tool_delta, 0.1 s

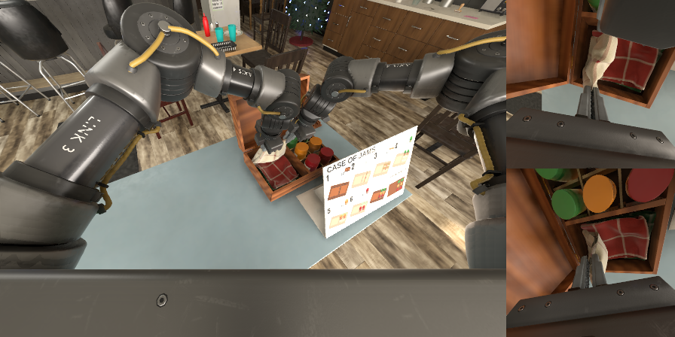R 138 480 491, -28 94 22, 42 32 -85, 7. L 43 480 444, -8 94 32, 43 33 -84, 3. Base. Head 0 54. Camera 662, 0 81 58, 100 0 0

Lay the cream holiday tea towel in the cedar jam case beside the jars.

R502518503498500499499 L501518504498500500502 B500500500
